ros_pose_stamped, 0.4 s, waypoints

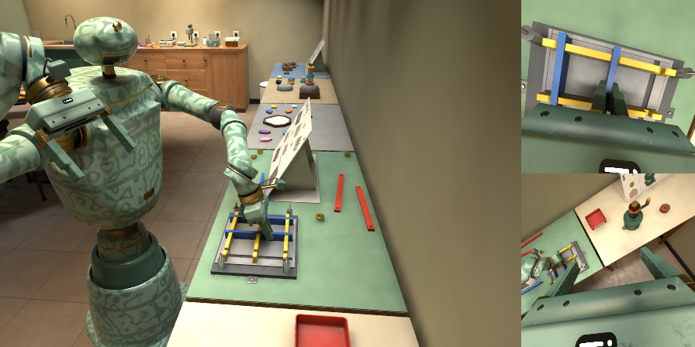R 413 -423 402, 64 -4 -76, -11 -99 -4, 110. L 601 -73 35, 35 7 -93, 21 -98 1, 9. Base. Camera 850 -872 652, -29 85 -45, 95 31 -2
right_pose: {position: {x: 0.4129, y: -0.4234, z: 0.4023}, orientation: {x: -0.937, y: 0.057, z: -0.343, w: 0.001}}
right_gripper: {position: 0.1100}
left_pose: {position: {x: 0.6015, y: -0.0725, z: 0.0353}, orientation: {x: -0.978, y: -0.107, z: -0.181, w: 0.015}}
left_gripper: {position: 0.0092}
base: {forward: 0.0000, left: 0.0000, turn_left: 0.000}

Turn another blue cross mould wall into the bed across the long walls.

right_pose: {position: {x: 0.4204, y: -0.4048, z: 0.4030}, orientation: {x: -0.937, y: 0.056, z: -0.344, w: -0.017}}
left_pose: {position: {x: 0.6016, y: -0.0719, z: 0.0347}, orientation: {x: -0.977, y: -0.108, z: -0.182, w: 0.017}}
left_gripper: {position: 0.0003}
base: {forward: -0.0001, left: 0.0001, turn_left: 0.000}
